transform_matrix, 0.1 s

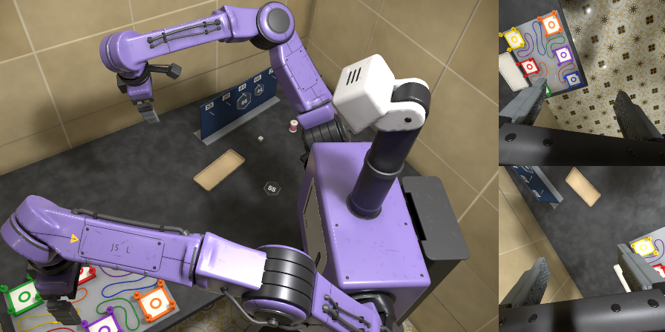R 496 -352 1262, -11 -31 -94, -15 94 -30, 94. L 581 141 1284, 0 0 -100, 0 100 0, 94. Base. Camera 344 472 2049, -8 -61 -78, -100 6 6
right matrix: -0.982 -0.153 -0.115 0.496 -0.110 0.943 -0.314 -0.352 0.156 -0.295 -0.943 1.262; gripper: 0.094
left matrix: -1.000 0.000 0.000 0.581 0.000 1.000 0.000 0.141 0.000 0.000 -1.000 1.284; gripper: 0.094
base: 0.000 0.000 0.000

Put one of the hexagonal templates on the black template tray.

right matrix: -0.952 -0.263 -0.156 0.482 -0.157 0.858 -0.489 -0.372 0.262 -0.441 -0.858 1.222
